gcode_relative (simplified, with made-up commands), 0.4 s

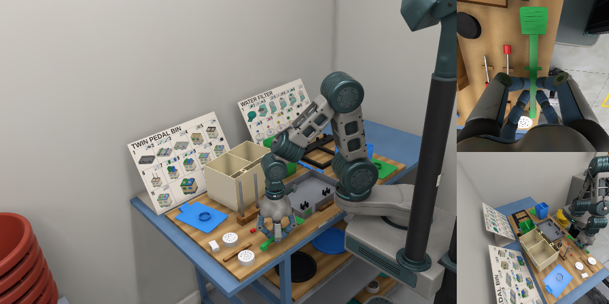R 315 323 56, 0 0 -100, -78 62 0, 18, tips 0 -18 156, 19 0 157, 0 19 157, -19 0 157. Base. Camera -431 1003 926, 72 -50 -48, -61 -79 -10

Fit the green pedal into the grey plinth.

G91 G1 X22.0 Y-41.5 Z35.0 A-0.2 B1.0 C-19.0 S3.3
